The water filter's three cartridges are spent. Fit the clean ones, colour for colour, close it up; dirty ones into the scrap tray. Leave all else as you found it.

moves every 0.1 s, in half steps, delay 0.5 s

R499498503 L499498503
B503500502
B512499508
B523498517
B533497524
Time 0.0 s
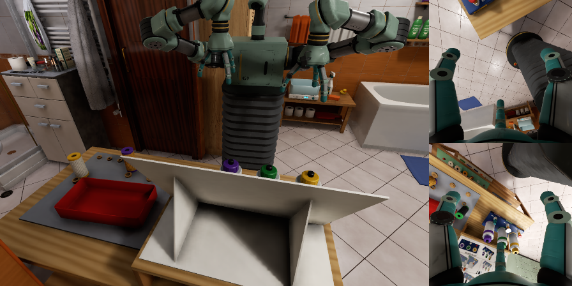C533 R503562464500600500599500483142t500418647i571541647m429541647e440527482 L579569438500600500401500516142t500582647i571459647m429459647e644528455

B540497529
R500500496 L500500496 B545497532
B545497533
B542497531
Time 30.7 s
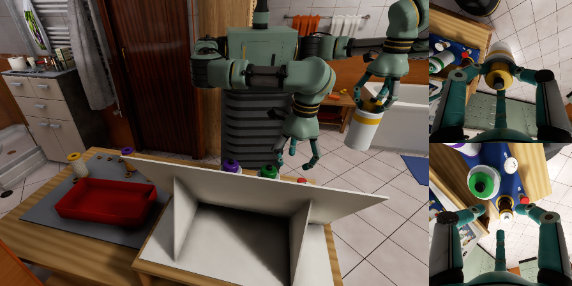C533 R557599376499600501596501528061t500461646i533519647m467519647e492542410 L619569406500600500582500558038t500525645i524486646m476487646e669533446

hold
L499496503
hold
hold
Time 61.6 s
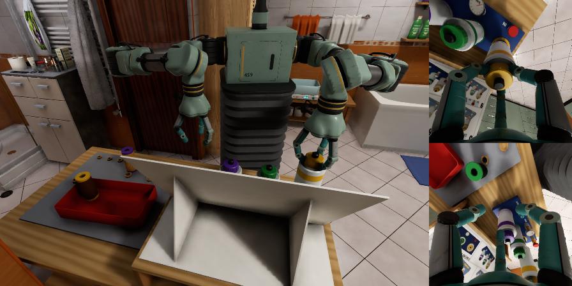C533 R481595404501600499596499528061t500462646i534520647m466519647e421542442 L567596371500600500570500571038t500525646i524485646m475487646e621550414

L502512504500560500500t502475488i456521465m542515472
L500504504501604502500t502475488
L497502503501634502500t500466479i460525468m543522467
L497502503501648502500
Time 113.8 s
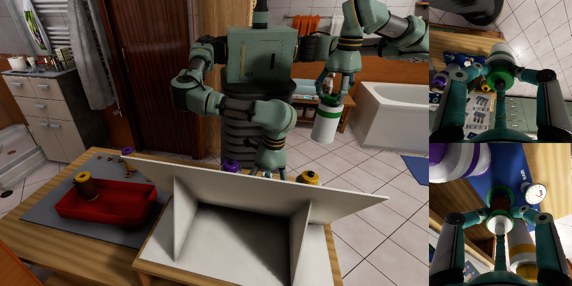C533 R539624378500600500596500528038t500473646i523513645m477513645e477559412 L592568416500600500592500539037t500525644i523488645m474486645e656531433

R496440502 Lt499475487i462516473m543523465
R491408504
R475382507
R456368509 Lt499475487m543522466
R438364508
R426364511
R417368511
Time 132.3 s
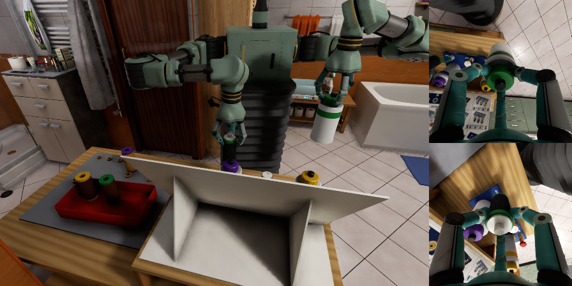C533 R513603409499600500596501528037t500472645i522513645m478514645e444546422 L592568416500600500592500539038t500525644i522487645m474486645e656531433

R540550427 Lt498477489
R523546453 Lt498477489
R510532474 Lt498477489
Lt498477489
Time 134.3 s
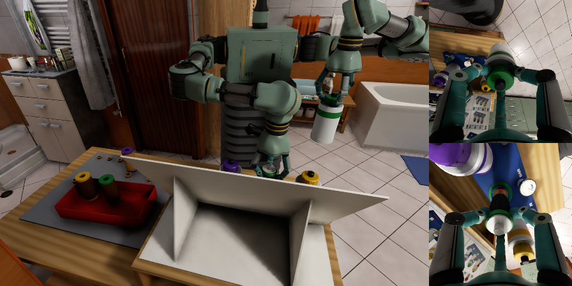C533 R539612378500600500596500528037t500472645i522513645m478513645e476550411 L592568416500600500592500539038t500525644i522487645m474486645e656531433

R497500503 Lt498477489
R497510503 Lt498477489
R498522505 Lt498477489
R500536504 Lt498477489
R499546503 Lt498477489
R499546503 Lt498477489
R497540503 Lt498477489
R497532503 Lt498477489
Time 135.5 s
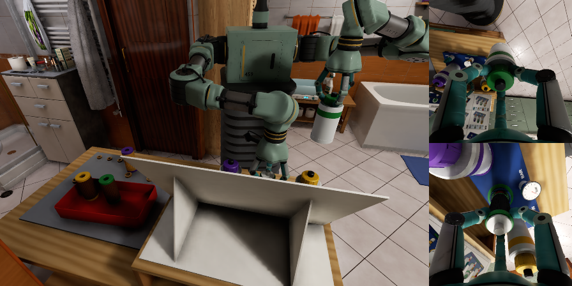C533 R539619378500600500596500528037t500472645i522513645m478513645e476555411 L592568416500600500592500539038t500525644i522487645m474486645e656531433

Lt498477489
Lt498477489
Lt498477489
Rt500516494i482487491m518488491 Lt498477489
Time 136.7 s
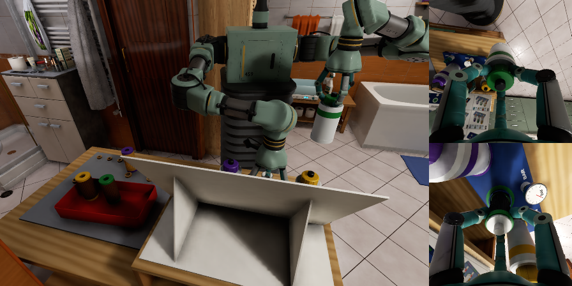C533 R539624378500600500596500528039t500471645i523513645m477514645e477558411 L592568416500600500592500539038t500525644i522487645m474486645e656531433

R497484503t500495501i507504501m493504501 Lt498477489m544520466
R499470503t500494501m493504501 Lt498477489
R499442503t500496501i504503501 Lt498478489
R495414504i502502500 L496496502t498478489m544520467
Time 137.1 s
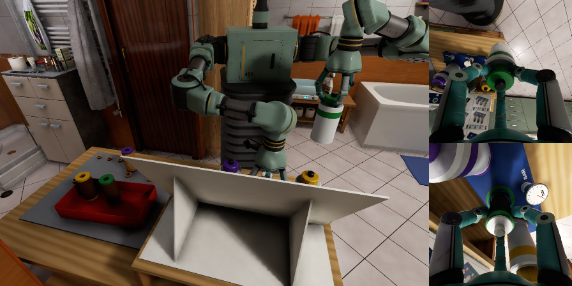C533 R539625378500600500596500528045t500468646i526515645m474515645e477559411 L592569415500600500592500539038t500525644i522487645m474486645e656531433

R476392511t500498500i502501500 L488496497500498500500t498478489
R453386521t500499500 L475496487500496500500t498478489
R419400534 L447498471500494500500t498478489
R393424546502500499500 L422500454500492500500t498478489m544520466
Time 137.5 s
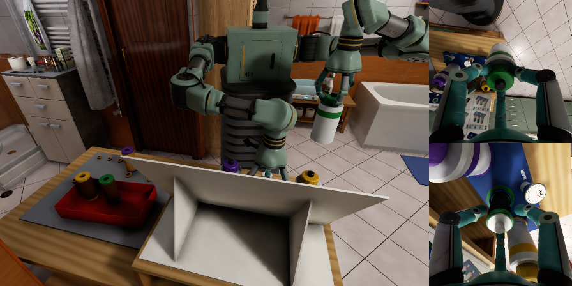C533 R539623378500600500596500528057t500463646i532518646m468518646e477557411 L592568416500600500592500539038t500525644i522487645m474486645e656531433

R374450552 L398502438500492500500t498478489
R365470556 L385502429500492500500t498478489
R362482558 L376504424498492501500t498478489m544520467
R361486561 L374504421498492501500t498478489
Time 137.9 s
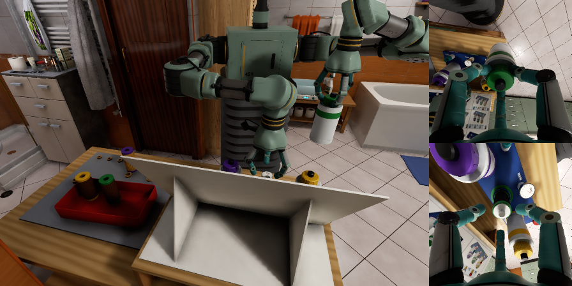C533 R535607380500600499596500528061t500461647i534519646m467519646e473548411 L590568414499600501592500540038t500525644i522487645m474486645e654531432

R362488560 L374504421498492501500t498478489
R363488562 L374502421497492499500t498478489
R363490562 L374502421497492499500t498478489
R362490560 L380510423498492501500t498478489
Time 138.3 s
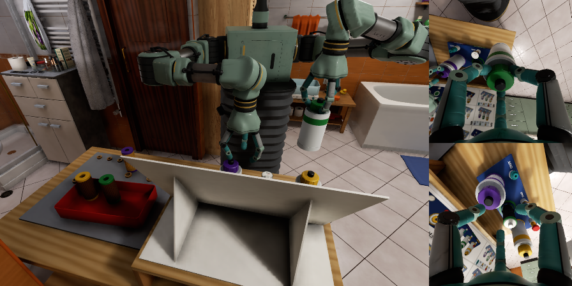C533 R516599387500600500596500528061t500461647i534519646m467519646e455542417 L575569404499600501590500544038t500525644i522487645m474486645e641531424

R364490559 L401538437498492501500t498478489
R364488559 L429572455t498478489
R367488560 L460602474496494502500t498478489e455582487
R369488559 L484620490t498478489
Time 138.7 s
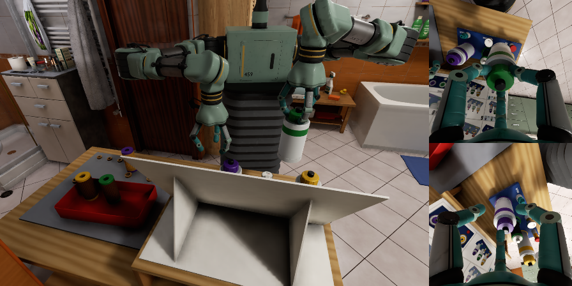C533 R493597396500600500596500528061t500461647i534519646m467519646e434541429 L555570390500600501588500548038t500525644i522487645m474486645e621529416

R378488555 L497624499t498478489
R389490550 L503622501t498478489
R412492539 L502604504t498478489
R439494530 L502582504500500500500t498478489
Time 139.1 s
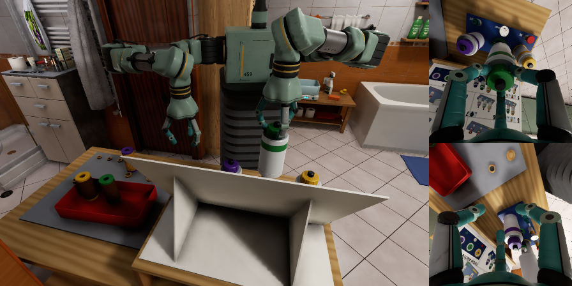C533 R471596404501600500596499528061t500461647i534519646m467519646e417540446 L539577380500600501586499552038t500525644i522487645m474486645e601531413

R466494517 L502556504t498478489
L503540503t498478489
L503528503t498478489
L503522503500508500500t498478489
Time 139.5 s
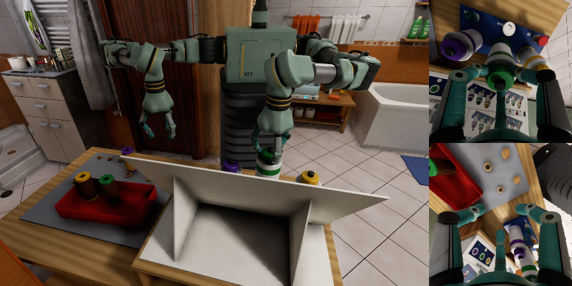C533 R451595412501600500596499528061t500461647i534519646m467519646e406541464 L538597379499600500585500553038t500525644i522487645m474486645e600546411

R502498504 L503512503500546500500t498478489
L501506502501592502500t498478489
L496502502501628502500t500471483i464521472m541521471
L495502502501646502500
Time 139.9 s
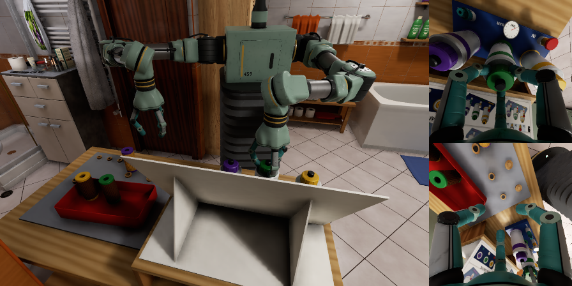C533 R445595415500600500596499528061t500461647i534519646m467519646e404541471 L538607379500600500585500553038t500525644i522487645m474486645e601554412

L495502502501652502500
L495500502501656502500
L495500504501656502500t500469483i463517473m540519472
L495500504501656502500e491482500
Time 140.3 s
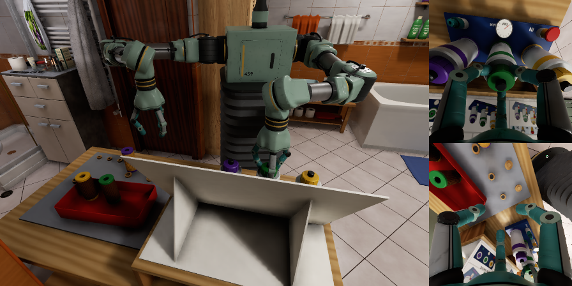C533 R445594415500600500596500528061t500461647i534519646m467519646e404541471 L539609379500600501596500528038t500526644i522488644m473488645e601554412

L494500505501656502500
L494500505501656502500
L492500506501656502500
L493498508500656500500
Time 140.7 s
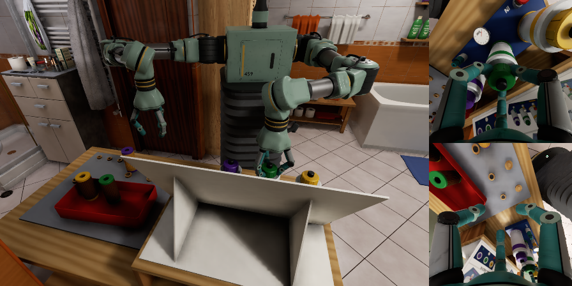C533 R445595415500600500596500528061t500461647i534519646m467519646e404541472 L539609379500600501586500450038t500527644i523490644m474489644e601549411

L493498508500658500500i461516472
L491498509500658500500
L492498510503656501500
L494498511503656501500t500471484m538522472
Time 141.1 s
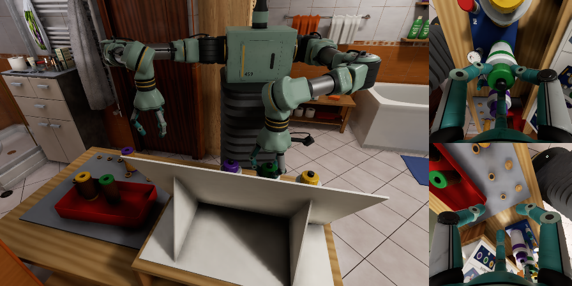C533 R445595415500600500596500528061t500461647i534519646m467519646e404542472 L539609378501600500521500402038t500527644i523490644m474488645e601545411

L494498511502656499500
L494498511500656500500
L497496512500656500500
L497496512503656501500
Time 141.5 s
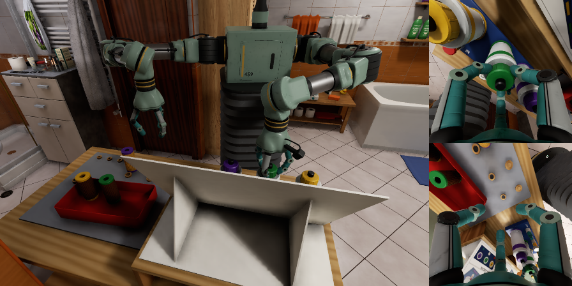C533 R445595415500600500596500528061t500461647i534519646m467519646e403542472 L539610378501600499441500419038t500526644i524489644m475487645e600541411

L499496512503656501500t500472485i460517471m538523472
L499498512503656501500t500478489i469515480m531519481
L500496511503656501500t500493497i488506495m512507495
L500496509500648500500t500501500i501501500m501500500
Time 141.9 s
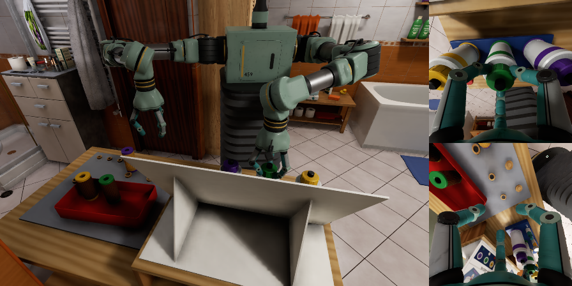C533 R445595415500600500596500528061t500461647i534519646m467519646e403542472 L539610378501600499401501490037t500525644i523489644m475486645e599537412

L501498508500610500500t500502500i502500500m500499500
Lt500503500i503500500m499499500
Lt500504500i503499500m499499500
L501498502t500503500
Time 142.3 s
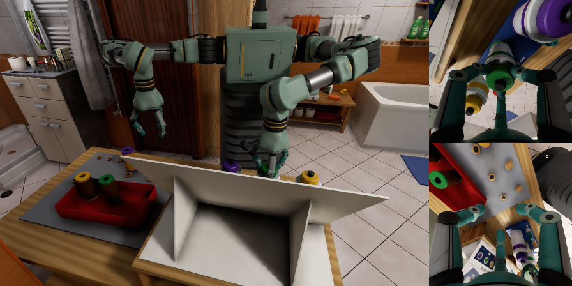C533 R445595415500600500596500528061t500461647i534519646m467519646e403542472 L538610378500600499426501567038t500525644i522488644m473487645e599535412

Lm499499500
hold
Lm500498500
hold
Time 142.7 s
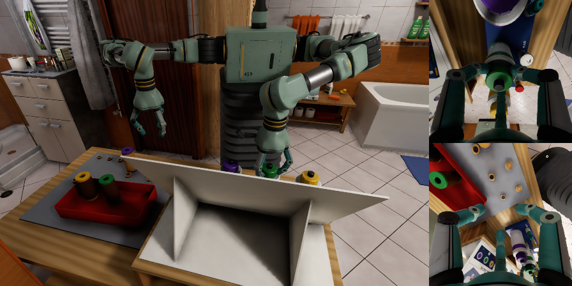C533 R445595415500600500596500528061t500461647i534519646m467519646e403542472 L538610379500600499474501596044t500528644i526487645m471485645e599533412

R505496502 L505498502
R507496501 L508498503m501499499
hold
Li501500500m500501500
Lt500503502i503498501m499500501
L503496503t500504502i503497501m498499501
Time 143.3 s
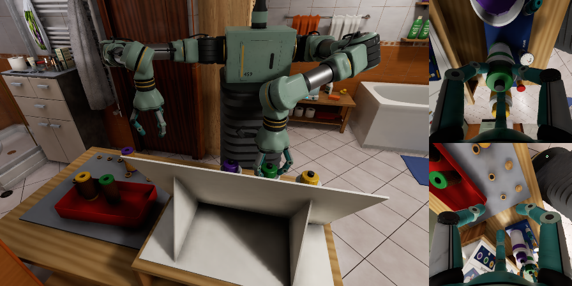C533 R445595415500600500596500528061t500461647i534519646m467519646e404542471 L538610379500600499476501597048t500530644i527486645m470484645e598533412

Li503497501m499499501
Li503497501
L503498501500490500500t500502501e497512499
L503496501500450500500t500502501m499499501
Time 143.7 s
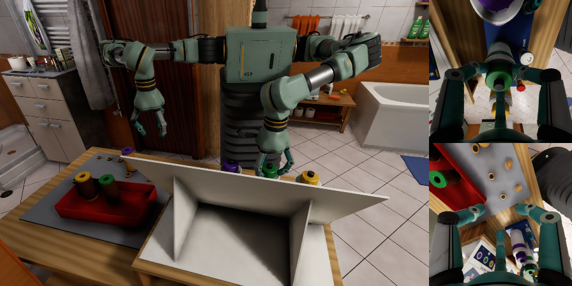C533 R446595415500600500596500528061t500461647i534519646m467519646e404541471 L539610379500600499476501597048t500530644i527486645m471483645e599533412

L502496504500404500500t500502501
L502496504500370500500
L502496504500356500500t500501500
L502496504500350500500
